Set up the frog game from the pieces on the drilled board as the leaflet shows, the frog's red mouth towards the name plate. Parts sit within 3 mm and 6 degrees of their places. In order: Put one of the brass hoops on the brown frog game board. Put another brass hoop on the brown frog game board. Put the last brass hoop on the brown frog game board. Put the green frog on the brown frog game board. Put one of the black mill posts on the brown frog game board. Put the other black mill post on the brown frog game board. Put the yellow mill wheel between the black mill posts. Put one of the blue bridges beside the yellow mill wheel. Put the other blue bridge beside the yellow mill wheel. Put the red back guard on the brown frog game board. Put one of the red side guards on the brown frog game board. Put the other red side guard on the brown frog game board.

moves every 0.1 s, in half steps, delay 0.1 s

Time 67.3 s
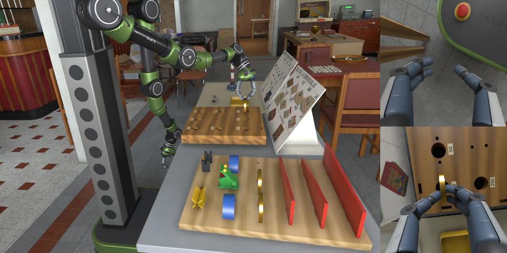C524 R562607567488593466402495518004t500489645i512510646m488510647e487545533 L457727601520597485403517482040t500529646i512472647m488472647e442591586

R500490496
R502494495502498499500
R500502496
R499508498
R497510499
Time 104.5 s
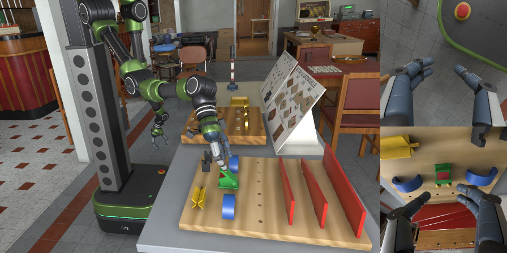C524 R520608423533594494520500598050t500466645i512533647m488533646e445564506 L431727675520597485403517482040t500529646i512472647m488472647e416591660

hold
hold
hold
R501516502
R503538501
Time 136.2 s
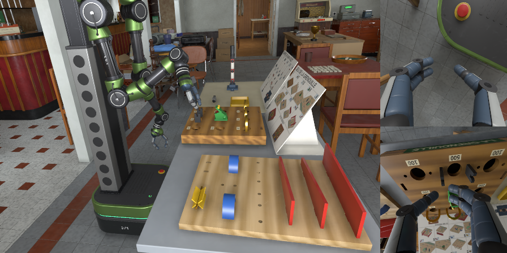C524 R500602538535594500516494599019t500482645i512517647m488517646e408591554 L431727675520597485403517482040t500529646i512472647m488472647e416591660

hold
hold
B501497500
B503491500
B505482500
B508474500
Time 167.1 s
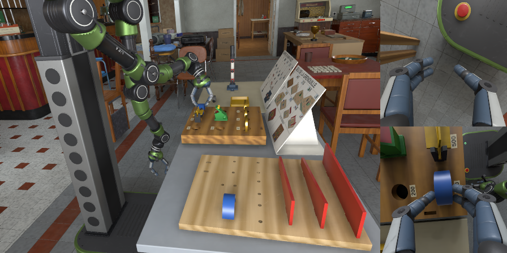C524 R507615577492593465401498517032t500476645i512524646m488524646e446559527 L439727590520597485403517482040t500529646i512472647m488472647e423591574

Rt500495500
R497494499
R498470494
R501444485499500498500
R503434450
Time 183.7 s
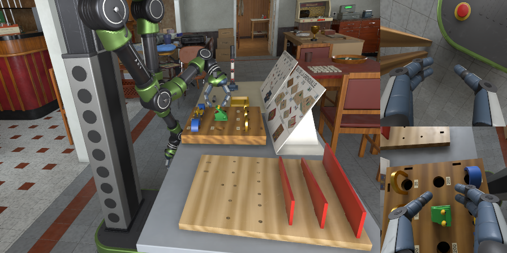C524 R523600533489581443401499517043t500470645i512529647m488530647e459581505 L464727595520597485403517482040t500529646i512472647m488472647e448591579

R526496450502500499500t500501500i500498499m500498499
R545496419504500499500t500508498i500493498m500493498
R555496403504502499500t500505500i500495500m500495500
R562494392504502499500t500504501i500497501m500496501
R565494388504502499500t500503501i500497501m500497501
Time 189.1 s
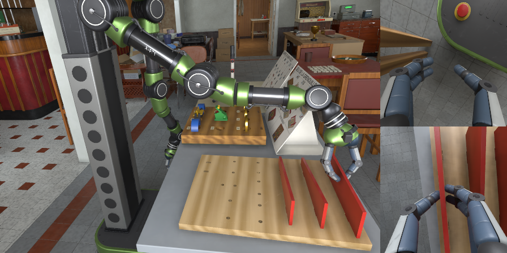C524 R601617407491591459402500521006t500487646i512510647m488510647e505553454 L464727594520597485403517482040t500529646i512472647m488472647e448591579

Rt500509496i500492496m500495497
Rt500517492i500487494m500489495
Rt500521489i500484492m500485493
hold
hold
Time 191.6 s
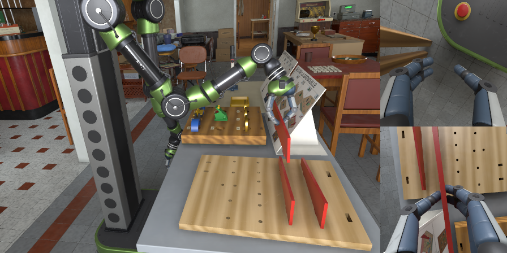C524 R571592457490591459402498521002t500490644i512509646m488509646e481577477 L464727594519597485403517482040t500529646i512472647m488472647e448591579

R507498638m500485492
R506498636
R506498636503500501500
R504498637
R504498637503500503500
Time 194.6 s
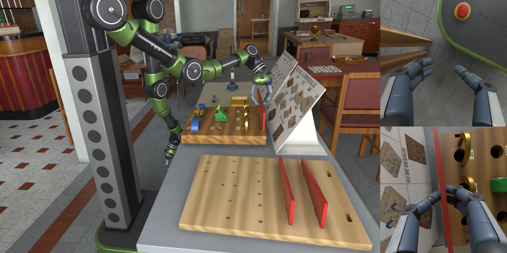C524 R574605537487591460402494519002t500490644i512509646m488509646e493556514 L464727594520597485403517482040t500529646i512472647m488472647e448591579

R498508494
R499508496
R497510499
R497510499
R497510499
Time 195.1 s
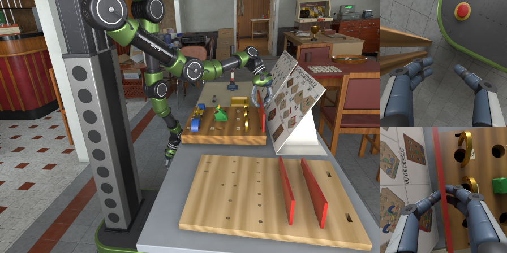C524 R574607536486590459402494520002t500489644i512508646m488509646e493555514 L464727594519597485403517482040t500529646i512472647m488472647e448591579

R497512499
R497498499
hold
hold
hold
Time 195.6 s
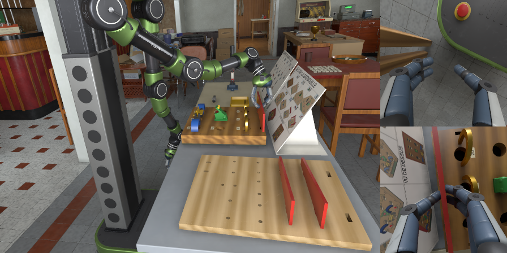C524 R574607537486590459402494520002t500489644i512508646m488509646e493555514 L464727595520597485403517482040t500529646i512472647m488472647e448591579

hold
hold
hold
R497494497
R499490496
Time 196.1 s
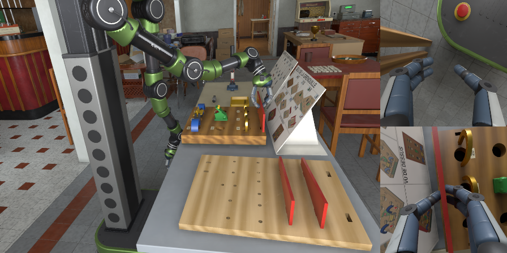C524 R574607537486590459402494520002t500489644i512508646m488509646e493555514 L464727594519597485403517482040t500529646i512472647m488472647e448591579

R499488496
R501490497
R499496498
R499504498
R497508499
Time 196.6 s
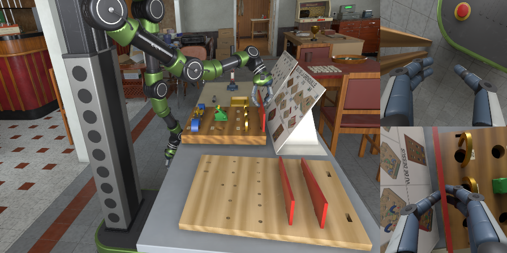C524 R575606536486590459402494520002t500489644i512508646m488509646e493555514 L464727594520597485403517482040t500529646i512472647m488472647e448591579

R497510499499500498500
R497510499
R497514499
R497498499
hold
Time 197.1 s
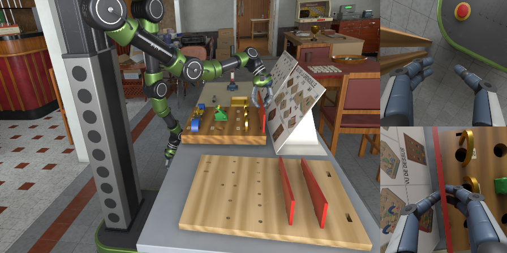C524 R575607536487590459402495520002t500490644i512508646m488509646e493555514 L463727594520597485403517482040t500529646i512472647m488472647e448591579

hold
hold
hold
hold
R497496499
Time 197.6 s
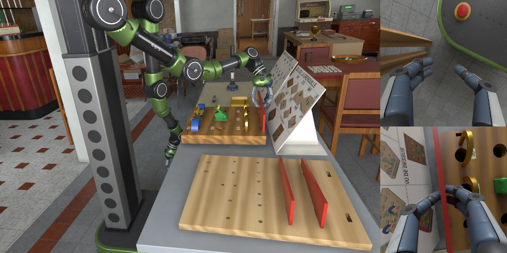C524 R575607536487590459402495520002t500489644i512508646m488509646e493555514 L464727594520597485403517482040t500529646i512472647m488472647e448591579

R497492499
R496490500
R494488500
R492492501501502502500
R492500501
R496508500
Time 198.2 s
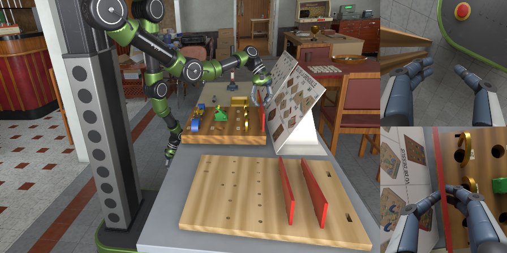C524 R574606537487590459402495520002t500489644i512508646m488509646e493556514 L464727595520597485403517482040t500529646i512472647m488472647e448591579

R497510499
R497510499
R497510499
R497514497
R499496496
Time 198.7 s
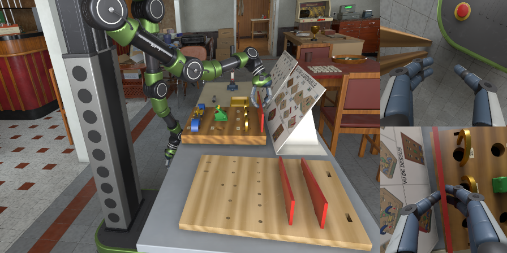C524 R574608537486590459402494521002t500489644i512508646m488509646e493555515 L464727594520597485403517482040t500529646i512472647m488472647e448591579

hold
hold
R497496497
hold
hold
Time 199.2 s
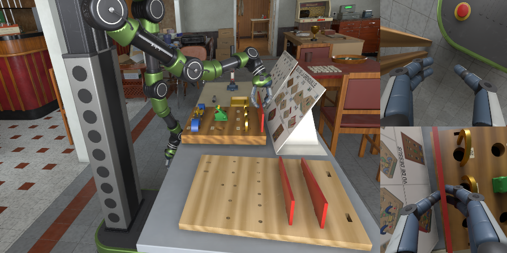C524 R574607537486590459402494521002t500489644i512508646m488509646e493555515 L464727594519597485403517482040t500529646i512472647m488472647e448591579

R497496497
R497492497
R499490496
R500488494501498497500
R500492494
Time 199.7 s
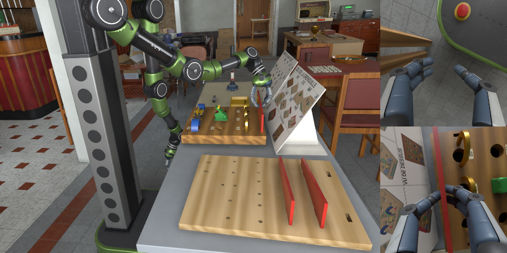C524 R574607537486590459402494521002t500489644i512508646m488509646e493555514 L464727594519597485403517482040t500529646i512472647m488472647e448591579

R498500494
R497506497
R497510499
R497510499
R497512499
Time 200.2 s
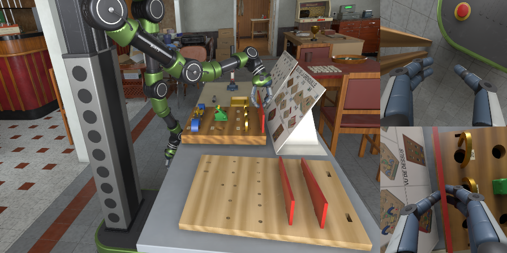C524 R574607536487590459402495520002t500489644i512508646m488509646e492557514 L464727594520597485403517482040t500529646i512472647m488472647e448591579

R497498499
hold
hold
hold
hold
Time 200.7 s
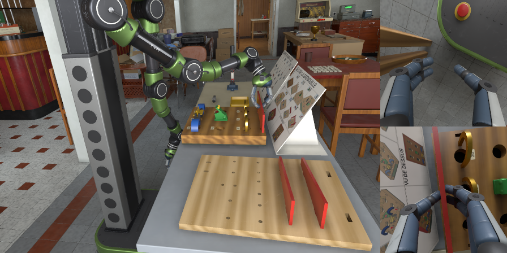C524 R574607536487590459402495520002t500489644i512508646m488509646e492556514 L464727595519597485403517482040t500529646i512472647m488472647e448591579

hold
R497498499
R497494499
R498490501
R499488503
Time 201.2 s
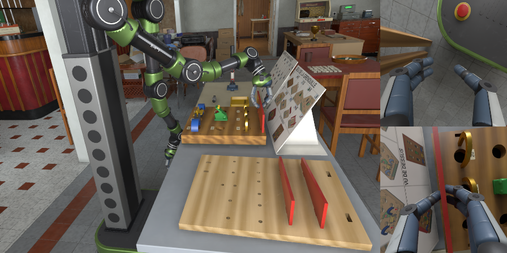C524 R574607536487590459402495520002t500489644i512508646m488509646e492557514 L464727594519597485403517482040t500529646i512472647m488472647e448591579

R500490506
R500496506
R500504504
R498508501
R497510499
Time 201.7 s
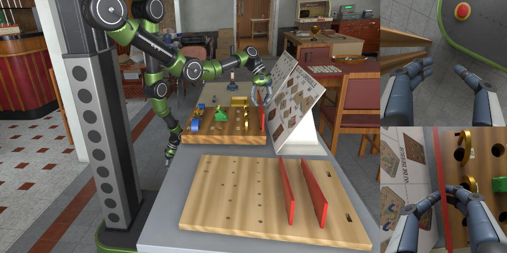C524 R574606537487590459402495520002t500489644i512508646m488509646e493555514 L464727595520597485403517482040t500529646i512472647m488472647e448591579

R499510498500500500500
R499510498
R497496499
R497490499
hold
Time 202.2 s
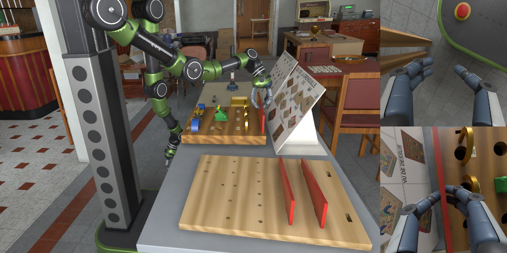C524 R574608537486590459402494520002t500489644i512508646m488509646e493555515 L464727594519597485403517482040t500529646i512472647m488472647e448591579

hold
hold
hold
R500486500
R498478501
R498478501
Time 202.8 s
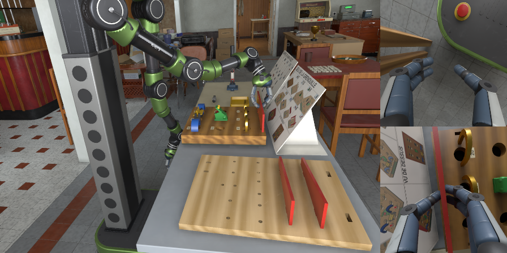C524 R574607537487590459402494520002t500489644i512508646m488509646e493555515 L464727594519597485403517482040t500529646i512472647m488472647e448591579

hold
R497494497t500516493
hold
hold
hold
R499502496
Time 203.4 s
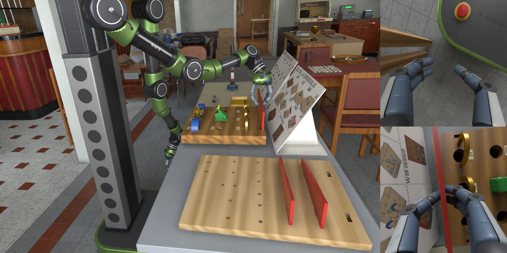C524 R574605537487590459402494520002t500489644i512508646m488509646e493555515 L464727594519597485403517482040t500529646i512472647m488472647e448591579

R499506496498500501500
R499510496
R497510497
R497510499
R497512499
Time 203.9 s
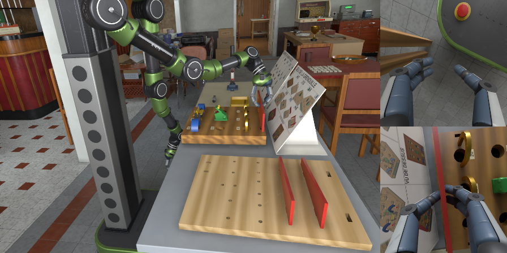C524 R574607537486590459402494520002t500489644i512508646m488509646e493555515 L464727594519597485403517482040t500529646i512472647m488472647e448591579

R497512499
R497512499
R497512499
R497512499
hold
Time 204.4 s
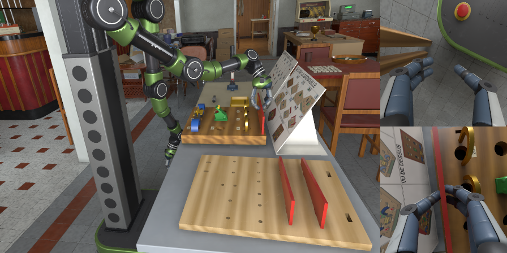C524 R574610537486590458402494520002t500489644i512508646m488509646e493555515 L464727594519597485403517482040t500529646i512472647m488472647e448591579

hold
R497498499
hold
hold
hold
hold
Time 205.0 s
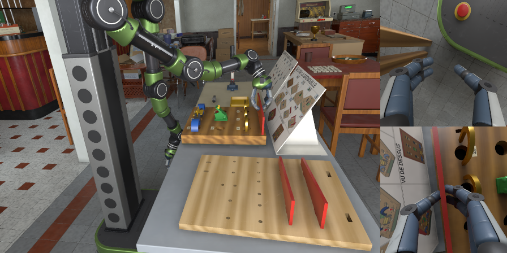C524 R574610537486590458402494520002t500489644i512508646m488509646e493555515 L464727595519597485403517482040t500529646i512472647m488472647e448591579

hold
R497498497t500509496i500490496m500491496
R497496497t500501500i500499500m500499500
Rt500499500i500501500m500501500
Rt500498500i500503500m500503500
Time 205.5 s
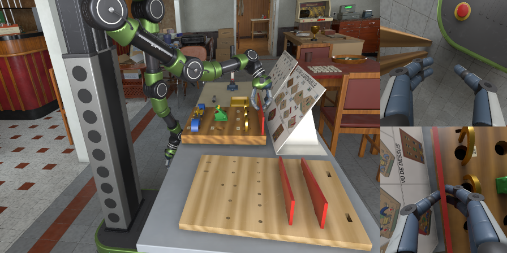C524 R574610537486590459402494520004t500488645i512509647m488509646e493555515 L464727595520597485403517482040t500529646i512472647m488472647e448591579

R499498498t500497499i500503499m500503499
Rt500494500i500507500m500506500
hold
Rt500497501i500505500m500505501
R497494499
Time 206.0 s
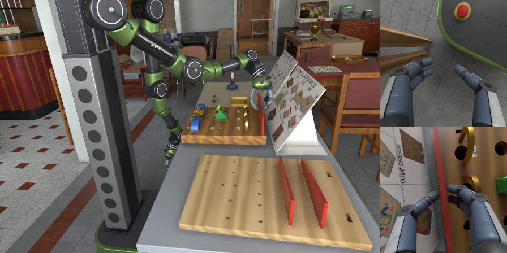C524 R574610537486590458402494520016t500482645i512516647m488515646e493555515 L464727594520597485403517482040t500529646i512472647m488472647e448591579

R497474499
R495450498
R489422489
R476406477
R458408456t500499500
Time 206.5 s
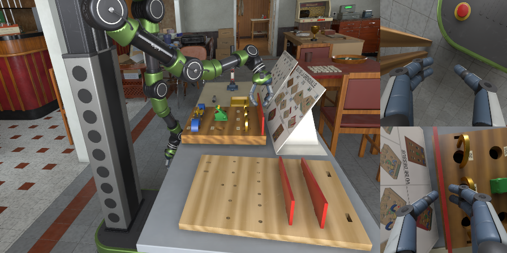C524 R574603536486590459402494520019t500481645i512518646m488518646e493556514 L464727595519597485403517482040t500529646i512472647m488472647e448591579

R440422437
R429438424
R422448418
R420452417
R420454417
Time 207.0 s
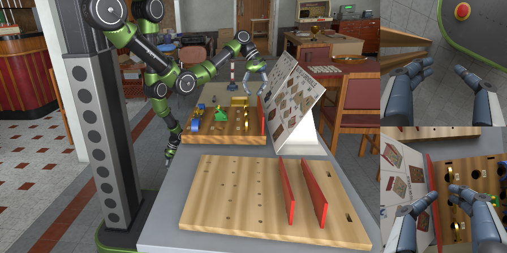C524 R562586524487590459402495520020t500480645i512518646m488518646e485567507 L464727594520597485403517482040t500529646i512472647m488472647e448591579

R422454418
R426456421
R439462433
R453472447
R472484470
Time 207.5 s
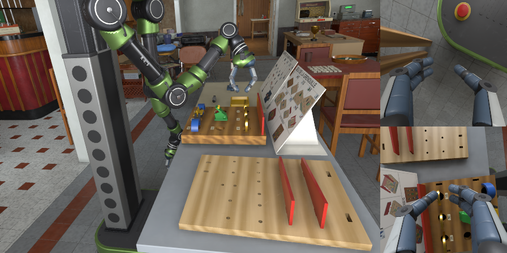C524 R546577507487590459402495520020t500480645i512518646m488518646e476576498 L464727594520597485403517482040t500529646i512472647m488472647e448591579

hold
R494498496
hold
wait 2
R500498496499502498500
R507500489498504494500
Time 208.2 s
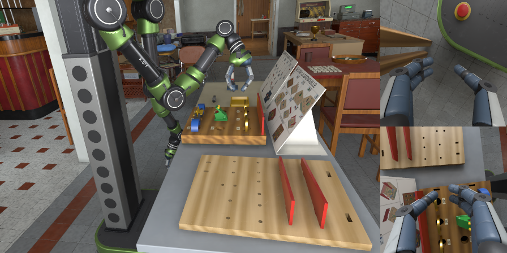C524 R543575503486590459402494520020t500480645i512518646m488518646e474577497 L464727595520597485403517482040t500529646i512472647m488472647e448591579

R516502479496508489500
R524504468494514483500
R534504453492520478500
R543502437487524471500
R550500424482526464500
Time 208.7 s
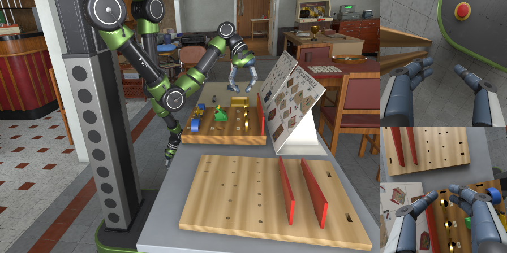C524 R547575498491590457404504528020t500480645i512518646m488518646e474578495 L464727594520597485403517482040t500529646i512472647m488472647e448591579

R556496409478526459500
R560490397474526454500
R564484384469524450500
R565476376463522446500
R563468370456516446500
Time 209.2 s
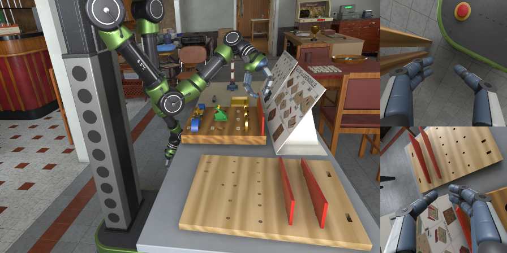C524 R561574478507582443418537543020t500480645i512518646m488518646e473580490 L464727594520597485403517482040t500529646i512472647m488472647e448591579

R560460369452510445500
R557454372447500449500
R554452382443492455500
R553458395440482465500
R554472411438472476500
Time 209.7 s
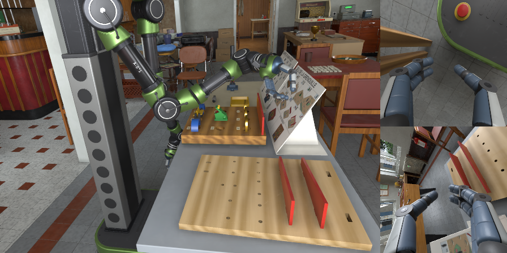C524 R575565449529550418443578527020t500480645i512518646m488518646e470583482 L464727594520597485403517482040t500529646i512472647m488472647e448591579

R556492428439462491500
R557516442441458507500
R555544447443456525500
R552570455445458542500
R550588479446458556500
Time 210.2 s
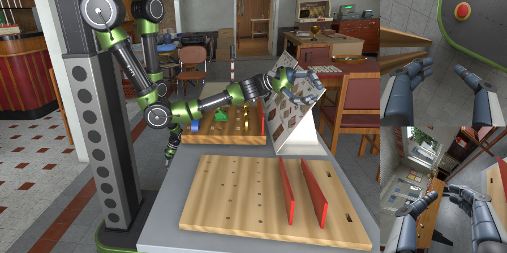C524 R588563433554510416447581476020t500480645i512518646m488518646e464585474 L464727594520597485403517482040t500529646i512472647m488472647e448591579

R554590529447454564500
R555588578449450568500
R547590604454450571500
R533594588468456569500
R513594536501468566500
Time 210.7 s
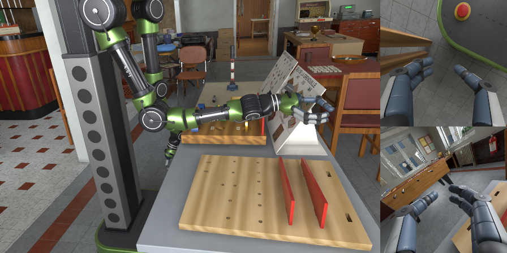C524 R601582441575510435436534431020t500480645i512518646m488518646e461586471 L464727594520597485403517482040t500529646i512472647m488472647e448591579

R494586472533488560500
R476572430556508554500
R463556411565522548500
R450546412565532544500
R440536418562538541500
